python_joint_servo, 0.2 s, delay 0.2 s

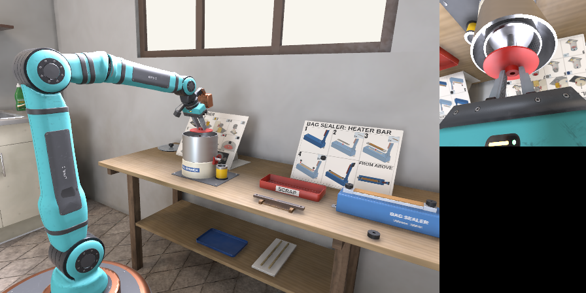R joints -14 -8 108 0 49 -1, 663 156 236, 50 13 -86, -26 97 0, 27. Base. Camera -78 -969 470, 59 77 -24, 80 -60 2
arm.servo_j([-0.252, -0.148, 1.884, 0.003, 0.862, -0.010])
arm.gripper.move(0.027)
base.move(0.000, 0.000, 0.000)

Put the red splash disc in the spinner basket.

arm.servo_j([-0.268, -0.144, 1.899, -0.001, 0.843, -0.003])
arm.gripper.move(0.000)
